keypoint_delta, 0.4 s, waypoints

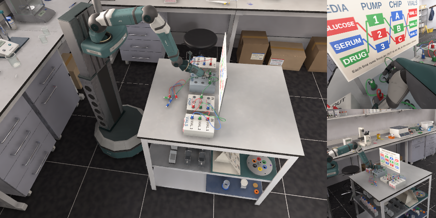R 256 1072 1232, 70 57 44, 51 2 -86, 42, tips 11 5 111, 15 81 112, 6 44 75. Base. Camera 1173, -4 76 65, 100 5 0

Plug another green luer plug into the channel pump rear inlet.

R499498499502500494497500503t503506500i500500500m500500500 B500500500
